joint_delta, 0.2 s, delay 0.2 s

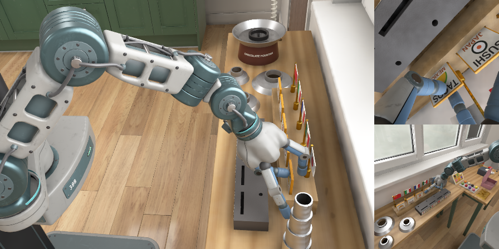R joints 60 -87 39 92 10 22 19, 656 49 81, 47 5 -88, 88 1 47, 14, tips 0 7 147, 124 0 137, 0 41 158, -100 0 154. Torso joints 543. Camera 588 -527 729, -18 74 -65, 98 14 -10

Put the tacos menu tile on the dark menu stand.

R500500500500500500500488t500500500i502500498m500487501r500500500
